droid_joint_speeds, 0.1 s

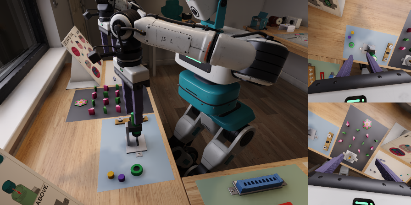R joints 130 57 -102 103 -64 106 -133, 401 -291 216, 0 0 -100, 0 -100 0, 128. L joints 117 29 -97 81 113 -99 53, 494 148 189, 0 0 -100, 0 -100 0, 52. Torso joints 223. Base. Camera 682 596 541, -42 -73 -54, -86 51 -1

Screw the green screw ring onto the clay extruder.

[0.00, 0.00, 0.00, 0.00, 0.00, 0.00, 0.00, 0.00, -0.31, 0.27, -0.10, 0.11, -0.29, 0.25, -0.22, 0.59, 0.000, 0.000, 0.000, 0.00]
